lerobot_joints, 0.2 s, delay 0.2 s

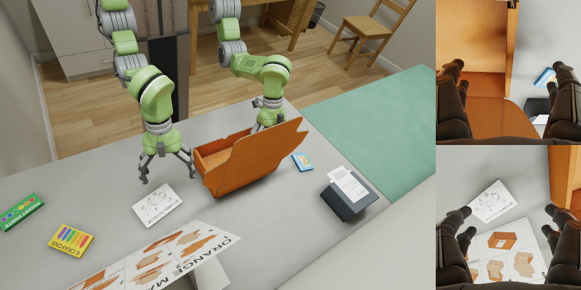R joints 5 3 46 76 125 142 51, 572 -237 973, 25 -1 -97, 36 93 8, 109, tips 18 -62 147, 18 63 147, -18 63 147, -18 -63 147. L joints -10 7 30 82 132 127 54, 588 121 928, 31 0 -95, -1 100 0, 126, tips 18 74 147, 18 -74 146, -18 -74 147, -18 74 147. Torso joints 741. Base. Camera 910 -346 1554, -49 38 -78, 49 86 11
{"right_j1.pos": 4.9, "right_j2.pos": 2.5, "right_j3.pos": 45.7, "right_j4.pos": 76.2, "right_j5.pos": 125.3, "right_j6.pos": 142.0, "right_j7.pos": 51.5, "right_grip.pos": 87, "right_thumb_x.pos": 18.3, "right_thumb_y.pos": -62.4, "right_thumb_z.pos": 147.0, "right_index_x.pos": 18.4, "right_index_y.pos": 62.8, "right_index_z.pos": 147.2, "right_middle_x.pos": -18.4, "right_middle_y.pos": 63.4, "right_middle_z.pos": 147.3, "right_ring_x.pos": -18.4, "right_ring_y.pos": -62.7, "right_ring_z.pos": 147.2, "left_j1.pos": -10.2, "left_j2.pos": 7.1, "left_j3.pos": 30.3, "left_j4.pos": 82.1, "left_j5.pos": 131.6, "left_j6.pos": 127.0, "left_j7.pos": 54.2, "left_grip.pos": 100, "left_thumb_x.pos": 18.4, "left_thumb_y.pos": 74.3, "left_thumb_z.pos": 147.0, "left_index_x.pos": 18.4, "left_index_y.pos": -74.1, "left_index_z.pos": 146.4, "left_middle_x.pos": -18.4, "left_middle_y.pos": -74.0, "left_middle_z.pos": 146.6, "left_ring_x.pos": -18.4, "left_ring_y.pos": 73.9, "left_ring_z.pos": 146.7, "t1.pos": 741.2, "forward.pos": 0.0, "left.pos": 0.0, "turn_left.pos": 0.0}

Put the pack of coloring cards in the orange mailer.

{"right_j1.pos": 8.4, "right_j2.pos": 17.5, "right_j3.pos": 33.9, "right_j4.pos": 65.3, "right_j5.pos": 120.4, "right_j6.pos": 147.4, "right_j7.pos": 84.0, "right_grip.pos": 85, "right_thumb_x.pos": 18.3, "right_thumb_y.pos": -61.2, "right_thumb_z.pos": 146.4, "right_index_x.pos": 18.4, "right_index_y.pos": 61.5, "right_index_z.pos": 146.0, "right_middle_x.pos": -18.4, "right_middle_y.pos": 61.9, "right_middle_z.pos": 146.3, "right_ring_x.pos": -18.4, "right_ring_y.pos": -61.6, "right_ring_z.pos": 146.1, "left_j1.pos": -4.0, "left_j2.pos": -2.5, "left_j3.pos": 41.6, "left_j4.pos": 89.5, "left_j5.pos": 124.2, "left_j6.pos": 139.8, "left_j7.pos": 39.4, "left_grip.pos": 100, "left_thumb_x.pos": 18.5, "left_thumb_y.pos": 74.3, "left_thumb_z.pos": 147.1, "left_index_x.pos": 18.4, "left_index_y.pos": -73.8, "left_index_z.pos": 146.2, "left_middle_x.pos": -18.4, "left_middle_y.pos": -73.7, "left_middle_z.pos": 146.4, "left_ring_x.pos": -18.4, "left_ring_y.pos": 73.7, "left_ring_z.pos": 146.0, "t1.pos": 741.2, "forward.pos": -0.2, "left.pos": -0.1, "turn_left.pos": 0.0}
